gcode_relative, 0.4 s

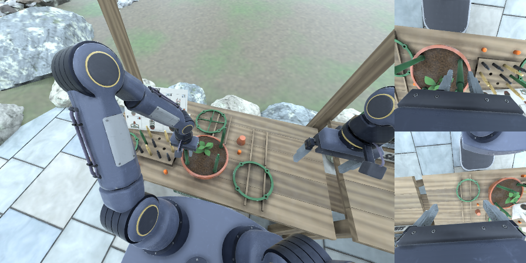R 321 -260 483, 0 0 -100, 0 100 0, 110. L 366 169 239, 0 0 -100, 0 100 0, 36. Base. Camera 42 20 901, 56 16 -81, 28 -96 0

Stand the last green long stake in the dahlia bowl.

T2 G91 G1 X-0.6 Y0.6 Z42.2
